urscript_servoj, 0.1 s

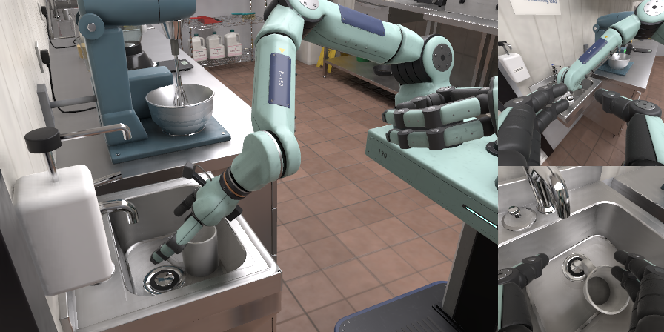R joints -5 65 28 85 103 -87 55, 766 -85 125, 56 -43 -70, -61 -79 0, 110, tips 0 -67 176, 15 66 178, -15 66 178. L joints 13 -12 -5 146 65 56 -63, 450 156 403, 60 -73 -31, -77 -63 -1, 44, tips 0 34 176, 15 -32 178, -15 -32 178. Torso joints 526. Camera 884 611 653, -33 -81 -48, -92 39 -3
servoj([-0.0932, 1.1310, 0.4948, 1.4918, 1.7934, -1.5254, 0.9671]) # right
rq_move(71) # right
set_thumb([0.000, -0.067, 0.176]) # right
set_index([0.015, 0.066, 0.178]) # right
set_middle([-0.015, 0.066, 0.178]) # right
servoj([0.2336, -0.2118, -0.0890, 2.5477, 1.1325, 0.9836, -1.0938]) # left
rq_move(181) # left
set_thumb([0.000, 0.034, 0.176]) # left
set_index([0.015, -0.032, 0.178]) # left
set_middle([-0.015, -0.032, 0.178]) # left
set_torso([0.526])

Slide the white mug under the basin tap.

servoj([-0.0862, 1.1272, 0.5009, 1.4969, 1.7917, -1.5172, 0.9534]) # right
rq_move(77) # right
set_thumb([0.000, -0.064, 0.176]) # right
set_index([0.015, 0.065, 0.178]) # right
set_middle([-0.015, 0.065, 0.178]) # right
rq_move(186) # left
set_thumb([0.000, 0.033, 0.176]) # left
set_index([0.015, -0.030, 0.178]) # left
set_middle([-0.015, -0.030, 0.178]) # left
